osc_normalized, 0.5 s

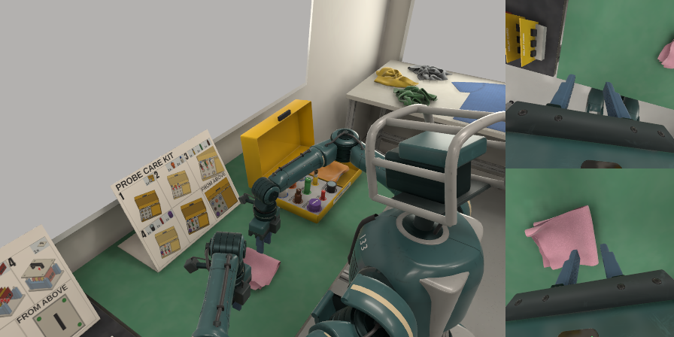R 445 -41 870, 1 -1 -100, 11 -99 1, 36. L 323 271 972, 1 0 -100, 9 -100 0, 49. Base. Camera -57 705 1753, 49 -67 -56, -81 -59 0

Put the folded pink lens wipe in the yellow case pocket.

[0.004, -0.007, -0.055, 0.020, -0.003, -0.014, 0.34, 0.000, 0.000, 0.000, 0.000, 0.000, 0.000, 0.11, 0.000, 0.000, 0.000]
